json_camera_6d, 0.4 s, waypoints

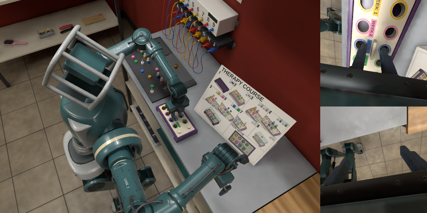R 194 264 896, 0 56 83, 45 74 -50, 110. L 84 41 1271, 0 56 83, 89 -38 26, 29. Base. Camera 1937, 0 -56 -83
{"right": {"position": [0.194, 0.264, 0.896], "rotation": [0.894, -0.370, 0.251, 0.447, 0.740, -0.503], "gripper": 0.110}, "left": {"position": [0.084, 0.041, 1.271], "rotation": [-0.458, -0.738, 0.496, 0.889, -0.378, 0.258], "gripper": 0.029}, "base": [0.000, 0.000, 0.000]}

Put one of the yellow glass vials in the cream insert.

{"right": {"position": [0.194, 0.264, 0.896], "rotation": [0.895, -0.370, 0.250, 0.447, 0.740, -0.503], "gripper": 0.110}, "left": {"position": [0.032, -0.092, 1.313], "rotation": [-0.051, -0.828, 0.559, 0.999, -0.043, 0.028], "gripper": 0.033}, "base": [0.000, 0.000, 0.000]}
